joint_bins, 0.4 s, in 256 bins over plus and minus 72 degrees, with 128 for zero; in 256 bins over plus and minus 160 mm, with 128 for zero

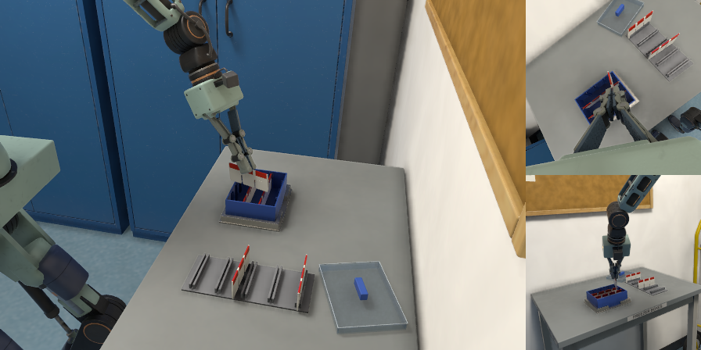R joints -44 22 -16 116 -40 31 89, 525 154 125, 46 -22 -86, -45 -89 -1, 1. Torso joints 322. Base. Camera 677 -672 608, -12 85 -52, 99 15 2

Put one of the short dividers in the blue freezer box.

130 129 135 127 124 117 110 0 128 128 128 128
